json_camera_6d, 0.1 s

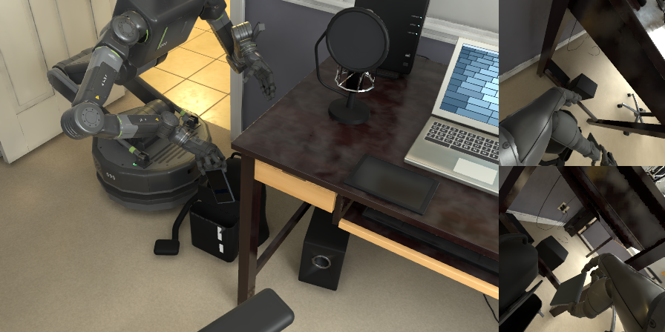R -122 13 1643, 29 88 38, 91 -12 -40, 44, tips 15 7 125, 15 86 125, 6 45 62, -12 51 88, -22 45 78. L 34 -275 1680, -18 88 -44, -81 -38 -44, 96, tips 15 12 123, 21 -106 124, 4 -106 125, -13 -107 122, -28 -104 102. Camera 1506, 2 -77 -64
{"right": {"position": [-0.122, 0.013, 1.643], "rotation": [0.304, -0.466, 0.831, 0.907, -0.125, -0.402], "gripper": 0.044, "thumb": [0.015, 0.007, 0.125], "index": [0.015, 0.086, 0.125], "middle": [0.006, 0.045, 0.062], "ring": [-0.012, 0.051, 0.088], "little": [-0.022, 0.045, 0.078]}, "left": {"position": [0.034, -0.275, 1.680], "rotation": [0.555, -0.282, -0.783, -0.813, -0.382, -0.439], "gripper": 0.096, "thumb": [0.015, 0.012, 0.123], "index": [0.021, -0.106, 0.124], "middle": [0.004, -0.106, 0.125], "ring": [-0.013, -0.107, 0.122], "little": [-0.028, -0.104, 0.102]}}

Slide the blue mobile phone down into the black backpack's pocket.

{"right": {"position": [-0.129, 0.033, 1.684], "rotation": [0.356, -0.476, 0.804, 0.887, -0.099, -0.452], "gripper": 0.029, "thumb": [0.016, 0.022, 0.124], "index": [0.016, 0.072, 0.124], "middle": [0.006, 0.045, 0.062], "ring": [-0.012, 0.051, 0.088], "little": [-0.021, 0.046, 0.078]}, "left": {"position": [0.034, -0.275, 1.680], "rotation": [0.555, -0.283, -0.782, -0.813, -0.383, -0.438], "gripper": 0.096, "thumb": [0.015, 0.012, 0.123], "index": [0.021, -0.106, 0.124], "middle": [0.004, -0.106, 0.125], "ring": [-0.013, -0.107, 0.122], "little": [-0.028, -0.104, 0.102]}}
